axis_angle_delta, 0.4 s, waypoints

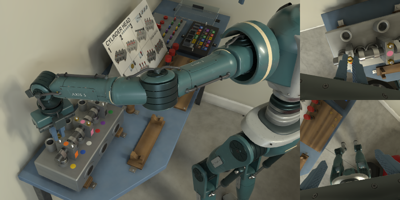R 342 -86 416, 0 0 -100, 0 -100 0, 110. L 189 757 187, 0 0 -100, 22 -98 0, 12. Base. Camera -415 815 942, 59 -37 -72, -47 -88 7

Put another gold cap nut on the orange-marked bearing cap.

right position: 0.0 0.0 0.0
left position: 0.0 0.0 -1.8; rotation: 0.00 0.00 1.00 2.0; gripper: 0.0
base: 0.0 0.0 0.0
